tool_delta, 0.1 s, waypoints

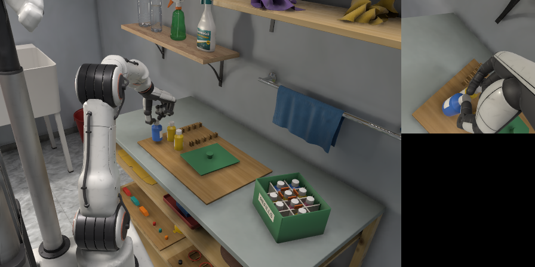R -159 673 1267, 0 100 0, 59 0 81, 5, tips 24 47 155, 26 84 156, 9 62 92, -14 58 82, -30 58 74. Base. Camera 787, 2 50 87, 100 -4 0

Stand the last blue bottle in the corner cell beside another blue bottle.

R436497430500500500495t502516492i503485492m500503497r499502498l500502498 B500499500
